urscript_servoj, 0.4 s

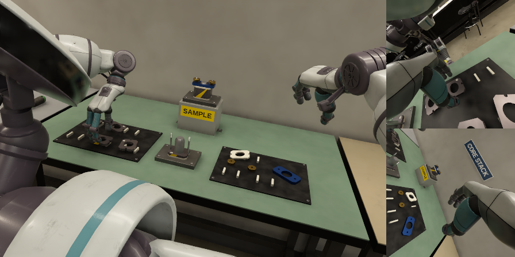R joints -14 96 74 116 87 -49 -14, 717 -421 1143, 55 -14 -82, 66 68 32, 68, tips 21 14 153, 34 102 155, 9 102 155. L joints 142 42 -109 89 132 -107 -128, 679 238 914, -3 0 -100, 100 9 -3, 71, tips 22 -11 153, 30 -102 155, 6 -104 154. Torso joints 288. Base. Camera -98 -341 1412, 86 27 -44, 34 -94 9
servoj([-0.2403, 1.6746, 1.2877, 2.0241, 1.5263, -0.8597, -0.2362]) # right
rq_move(109) # right
set_thumb([0.021, 0.014, 0.153]) # right
set_index([0.034, 0.102, 0.155]) # right
set_middle([0.009, 0.102, 0.155]) # right
servoj([2.4761, 0.7368, -1.9087, 1.5567, 2.2997, -1.8678, -2.2380]) # left
rq_move(104) # left
set_thumb([0.022, -0.011, 0.153]) # left
set_index([0.030, -0.102, 0.155]) # left
set_middle([0.006, -0.104, 0.154]) # left
set_torso([0.288])
set_base([0.000, 0.000, 0.0000])

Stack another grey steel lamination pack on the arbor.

rq_move(108) # right
servoj([2.4587, 0.7361, -1.9224, 1.5601, 2.2852, -1.8430, -2.2486]) # left
rq_move(111) # left
set_thumb([0.022, -0.013, 0.153]) # left
set_index([0.030, -0.101, 0.155]) # left
set_middle([0.006, -0.102, 0.154]) # left
set_base([0.000, 0.000, -0.0002])
